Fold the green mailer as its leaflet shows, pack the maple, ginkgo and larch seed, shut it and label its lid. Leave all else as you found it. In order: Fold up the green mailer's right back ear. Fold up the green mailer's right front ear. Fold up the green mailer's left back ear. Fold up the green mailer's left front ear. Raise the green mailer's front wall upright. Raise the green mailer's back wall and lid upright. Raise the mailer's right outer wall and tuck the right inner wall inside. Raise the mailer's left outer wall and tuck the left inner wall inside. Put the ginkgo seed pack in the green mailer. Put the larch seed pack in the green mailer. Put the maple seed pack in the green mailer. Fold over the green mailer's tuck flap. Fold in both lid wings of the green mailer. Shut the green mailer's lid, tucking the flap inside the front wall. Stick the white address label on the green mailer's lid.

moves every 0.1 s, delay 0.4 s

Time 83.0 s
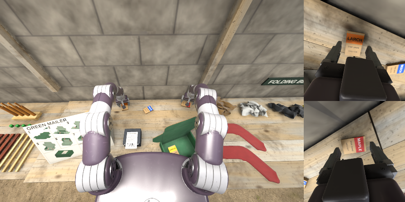C552 R578705401507597523596500472092e562607333 L434705396496598520598500519077e442599335 E500551

hold
hold
R499498499
hold
hold
hold
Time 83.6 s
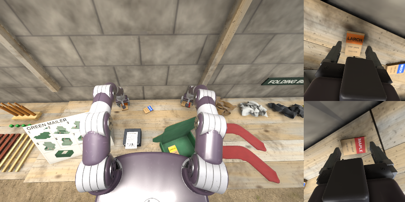C552 R578706401507597523596500472092e562607334 L434705396496598520598500519077e442599335 E500551

R499508501500501500500
R498516502500503500500 L500501499
R499516501 L499512500500499500500
R500509500 L499523501500498500500
L499518500500498500500
R499500499
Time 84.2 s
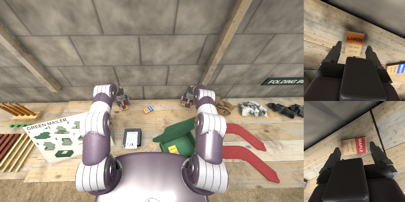C551 R577708402507597523596500471092e561610334 L434705396496598521598500519077e442599335 E500551

hold
R500499499500500500490 L500500499500500500476
hold
hold
R500499499500500500497
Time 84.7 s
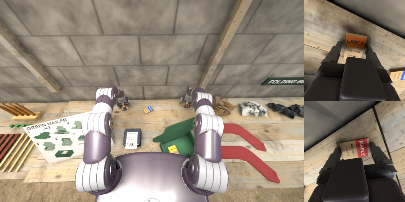C552 R577712402507597523595500469092e561613334 L434712397496598520598500521077e442606336 E500551

R500496498 L500496499
R499478497 L501479497500500499497
R497459495501500500500 L502461492500499499500
R492450487503499499500 L506458479498496498500
R487452478504498499500 L511466466496493498500
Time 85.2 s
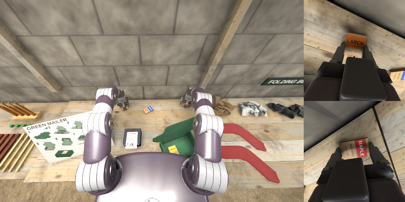C552 R577711402507597523595500469083e561613334 L434712397495598520598500521055e442605336 E500551

R484455474505498499500 L513473458494491497500
R484458473505498500500 L514476456493490497500
R483458473506497500500 L514477455493490497500
R483459472506497499500 L514477455493491497500
R482458471505497499500 L515477454493491498500
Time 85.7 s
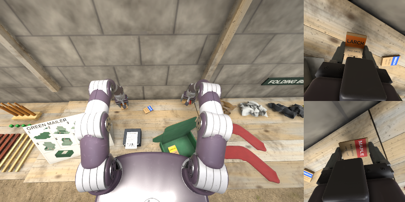C551 R573689395508595529596501471083e558587328 L438695385497599516596498530055e444585330 E500551

R482458471505497500500 L514478455493491498500
R482458472505497500500 L511482463494493499500
R483458472506497500500 L509487473495495499500
R483458472506497500500 L505493485
R482459473505497500500
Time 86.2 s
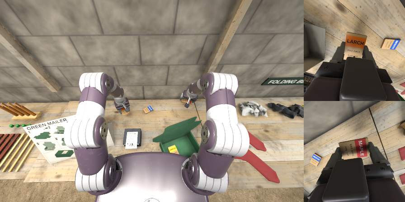C551 R564668381507591540597502476083e552564311 L445683363499600504589499545055e448569319 E500551

R482458473505497500500
R482458472506496500500
R482458471506495500500e493476453 Le500500499
R483459472505496500500
R486466477504497500500
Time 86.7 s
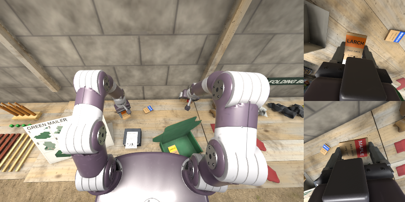C551 R555647368506587550598504481083e547548289 L448680356500600500587500549055e449565316 E500551

R489476484503497500500
R494487492
hold
hold
hold
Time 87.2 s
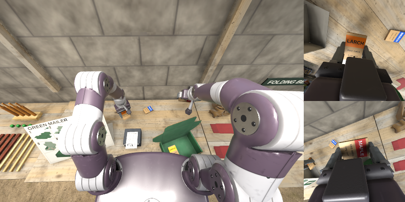C551 R548629356503581558599505488083e544541267 L448681356500600500587500549055e449566316 E500551

hold
hold
R500498498
R500498498
hold
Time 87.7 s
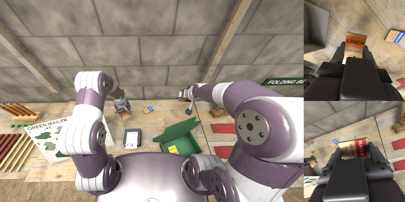C551 R547628355502582558599505489083e544540265 L448681356500600500587500549055e449566316 E500551

hold
hold
B495497502
B487491506
L501498497 B477483511
B467477515
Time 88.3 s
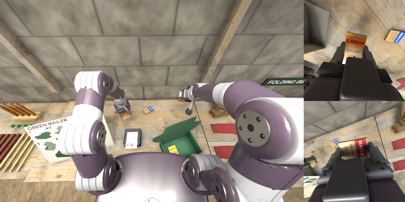C551 R547628355502582558599505489083e544540265 L448681356500600500587500549055e449566316 E500551

B459471519
B453466522
B449463524
B446461526
B443460527
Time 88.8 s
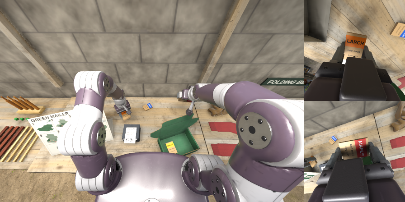C552 R548628354502582558599505489083e545540263 L448681355500600500587500549055e449566315 E500551

B444460526
B448463524
R500500500 B452465523
B457469520
B465475517
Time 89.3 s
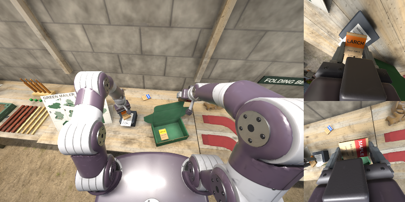C551 R547628355502581558599505489083e544540265 L448681356500600500587500549055e449566316 E500551

B473481513
B482488508
B492494504
B495492504
B492483508
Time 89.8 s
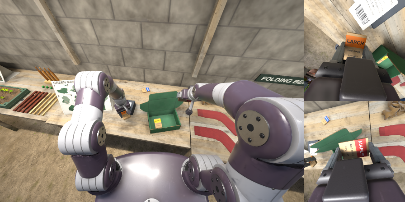C551 R547628356502581558599505489083e543540267 L447681357500600500587500549055e447566318 E500551

B484469515
B478457521
B474448525
B473446526
B473446526
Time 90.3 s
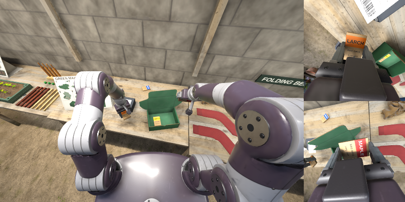C552 R549629354503582557599504489083e547540263 L449682355501600499587500549055e451566314 E500551

B477453523
B482462518
B487474513
B494488506
hold
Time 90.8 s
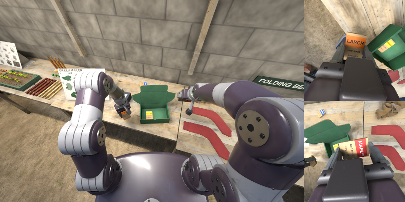C551 R547628355502581558599506489083e543540266 L447681356500600500587500549055e447566317 E500551

hold
hold
hold
hold
hold
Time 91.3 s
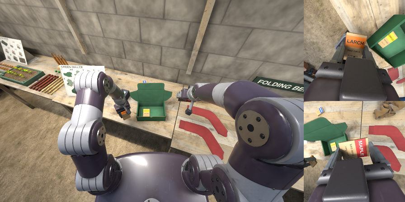C551 R547628355502582558599505489083e544540265 L447681356500600500587500549055e449566316 E500551

hold
hold
R501517506494499499500 L521501508502507501500e513506499
R503536512487499499500 L543503516503513501500
R505546516484499499500 L555504521504516502500
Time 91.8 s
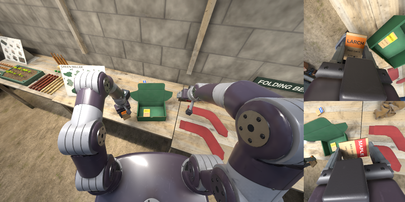C551 R547628355502581558599505489083e544540265 L448681356500600500587500549055e448566316 E500551

R505545517485498500500 L556503522504515502500
R504545516485498500500 L555503521505514501500
R503543514485498500500 L553503520505514500500
R503543514485498500500 L553503519505513500500
R503544515485497500500 L554503520505512500500
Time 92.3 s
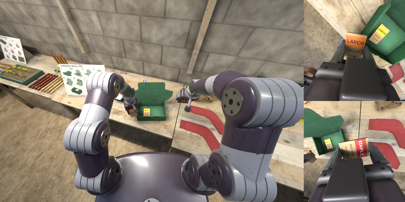C551 R549643361502592540600502490083e545545285 L467681363497600505595501531055e460569318 E500551

R503544515485497500500 L554503521505511500500
R503542515486498500500 L552503521505510499500
R503534512489499500500 L543502516504508499500
R501524508492499500500 L530501510503506499500
R500512502496499500500 L516500505
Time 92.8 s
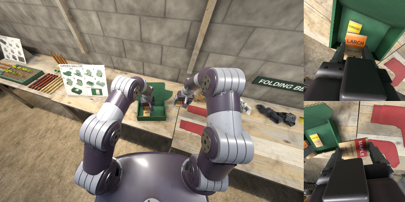C551 R551667369501599513600500495083e547561311 L494683374498599513600501510055e476578320 E500551

L505499501
hold
hold
R499499500
hold
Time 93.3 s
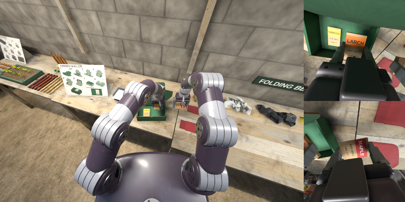C552 R551678373500600499600500496083e548573322 L508685379500599517600500501055e483584321 E500551

L499499500
hold
hold
hold
L498519500500501500500
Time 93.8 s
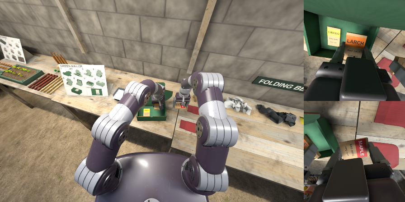C552 R551678373500600500600500496083e548573322 L508685380500599517600500501055e483584321 E500551

L497539501
L496549501
L496546500501501500500
L497533499
L499521499
L500511500
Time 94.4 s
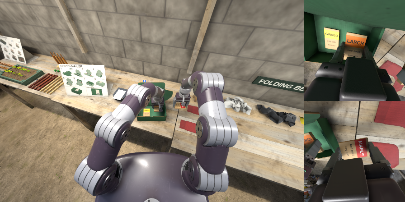C552 R551678373500600500600500496083e548573322 L507700380500599517600500500055e484594325 E500551

L499507499500500500513
L499503499
hold
hold
L499495499
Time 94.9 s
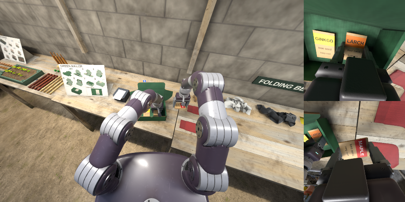C551 R551678373500600500600500496083e548573322 L507709380500599517600500499068e484602326 E500551

L499477499
L499456499
L498445498
R495499499 L492446497499500500495
R477501501503499499500 L476460496498500501500
R457504504505498498500 L458476494496500502495
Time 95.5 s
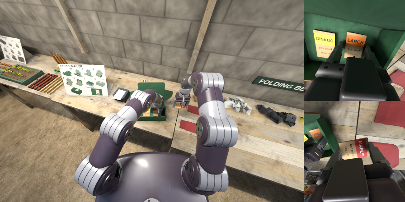C552 R551678373500600500600500496083e548573322 L507704380500598517600500499068e484595325 E500551

R445505506507498498500 L446487493495500502500
R444504506507498499500 L443492492495500501495
R445504505507498500500 L444493492495500501500
R446505505508499500500 L445493491495499501495
R446505505508499501500 L445494491495498501500
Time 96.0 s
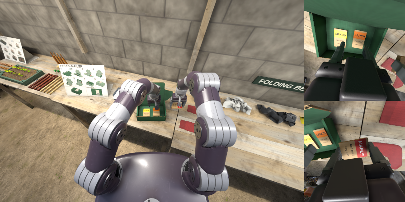C551 R540679375502600504600498498083e539573322 L495683379499599515600501499058e474579322 E500551

R445506505508499502500 L444494491495498500495
R448511506507499503500 L443494492495498500500
R455520505506500503500 L446494492496498500500
R472534503504500502500 L456495494497498499500
R489545500 L468495495499500500500
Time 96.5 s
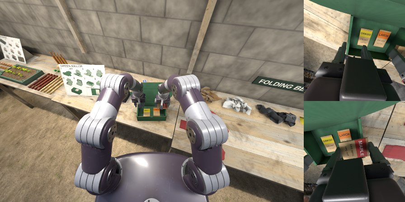C551 R512683378503598517600497500083e523577321 L467680376499600506600501500043e458573322 E500551

R499541499 L485492497506509502500
R502529500 L499487500514519504497
R502516499 L507483501520522506500
R502509499501500500511 L508482501523520507500
L506484502521513505500
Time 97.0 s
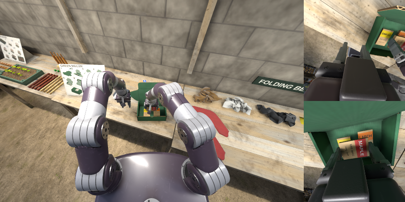C552 R497699379501597523600499500083e516591324 L446678373500600503600500501043e448570320 E500551

R501501499 L505487503518506502500
L505489504517502500500
R500495499 L506488504517502499500
R500476499 L506486507520507498500
R501457498500500501496 L505486512523513496500
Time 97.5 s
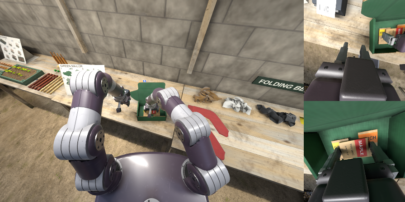C551 R497705380500597524600500500094e515596325 L447670375497593537595514473040e450561309 E500551

R501448498501497500500 L503489516521518491500e483507505
R501450498502492499482 L502492517516521486500
R501456497505485499500 L502495516511523483500
R502462495507478498486 L500496516508525482500
R503470492509475497500 L499497514506528485500
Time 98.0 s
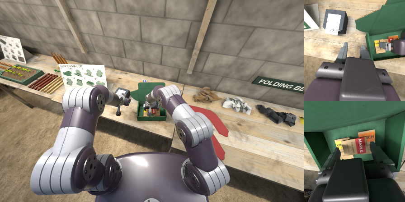C551 R497694380499597525600500501090e517585322 L450664380509573567592520466040e446567299 E500551

R503472492510474496486 L499497513504531489500
R503473492510474495500 L499497512502532496500
R503473493510475494487 L499498512500532502500
R503474493511476494500 L500498511499530508500
R503474493512476493486 L501498509498529513500
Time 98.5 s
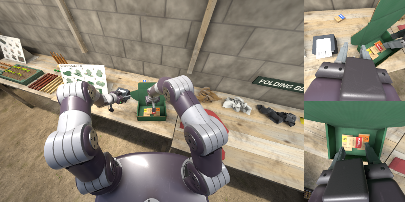C551 R498674377492593535594495533049e522568312 L451661389557553563572505430040e430576314 E500551

R503474492512477492500 L501497508497526518500
R503473492513477492487 L501497508497523520500
R503474492513478491500 L501497507498517518500
R503476493513479491494 L501498505498511514500
R502480494511483492500 L501499502499505508500
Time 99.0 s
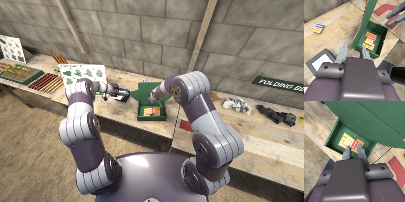C552 R499659374483585549566472570021e527558301 L450660396574564519519507402040e427588327 E500551

R501486495508489494500 L501499500500501503500
R500492497504494497500
hold
hold
hold
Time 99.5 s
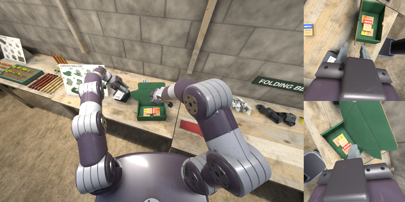C551 R499648371476577559535450579000e532556289 L450659398562579504499505400040e431593332 E500551

L501499498
hold
R502499498
hold
hold
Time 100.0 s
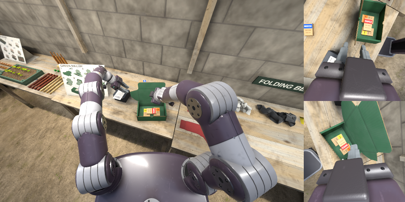C551 R499648371476577559533449579000e532556289 L450659398562579504500505400040e431592332 E500551

R501500499 L502501499
L511511498
L520521497500500500486
L520521498
L514515499500499500474
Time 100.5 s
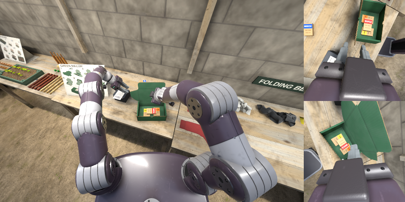C551 R500648371476577559533449579000e533556289 L450659398562579504500506400040e431592332 E500551

L507507499
L503503499
hold
R498499501500499500500
R485493504502494497500
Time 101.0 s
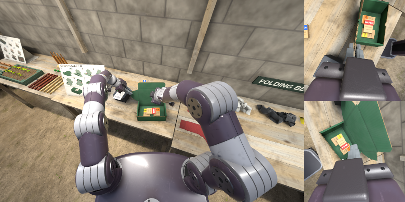C551 R500648371476577560533449579000e532556289 L457667398562578504500505400002e434595333 E500551

R470485506504489494500 L501503499501500500500
R462481508505486493500 L501503495504500500500
R462481509505485493500 L501503490507500500500
R466483511505487494500 L502504487510499500500
R471484513503489495500 L502504486512499501500
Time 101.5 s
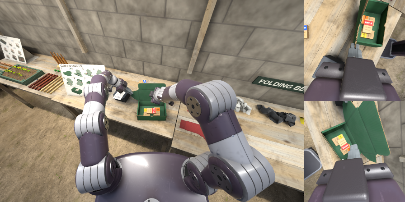C551 R495646373475576560527446580000e530555291 L457667398562578504500505400002e434595334 E500551

R479486516501493496500 L502505487512500501500
R489492519499496498500 L501504491509500501500
R496494520498499499500 L501504494506500501500
R500495520498500500500 L502503495505500501500
R500502515496500499500 L501503495504500502500
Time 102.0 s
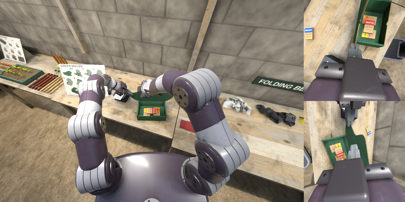C551 R478638378471576558502440580000e522550299 L458668394562576517501521402002e435584327 E500551

R500517505492500498500
R501526492492501499500 L501502498
R501523480495500500500
R501516475500499502500
R500514478503498503500
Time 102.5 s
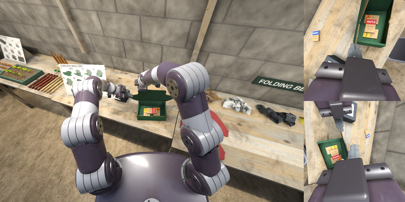C551 R476638387472580553499445583000e519554306 L458668391562574525501531405002e434582324 E500551

R500513482504498503500 L501501500499499501500
R501512487504499502500
R502512490504499501500
R502512492503498502500 L501501500
R502512493503498502500
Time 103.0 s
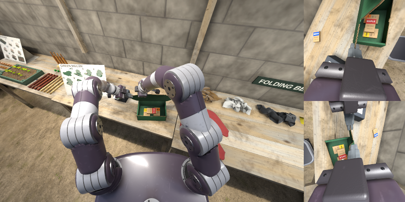C551 R475648379470581551500447585000e518554305 L458669390562574525500532405002e434582324 E500551

R502512493503498502500
R502514495505498502500
R502519498508498502500
R503522500510499501500
R504521504510499501500
